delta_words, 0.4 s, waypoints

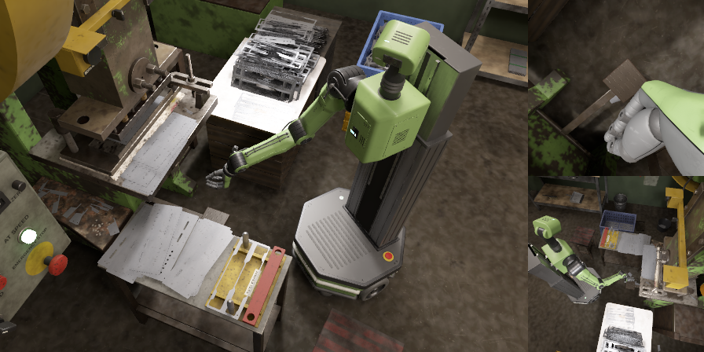R -227 1503 1130, -92 36 16, 35 93 -6, 0, tips 14 41 124, 22 49 125, 4 51 125, -12 51 122. Base. Camera 1978, 1 79 61, 100 -1 0

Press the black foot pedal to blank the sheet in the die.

R down 104 tipaway 0 open 1t500505498i500502500m500500500r500501500 B500500500
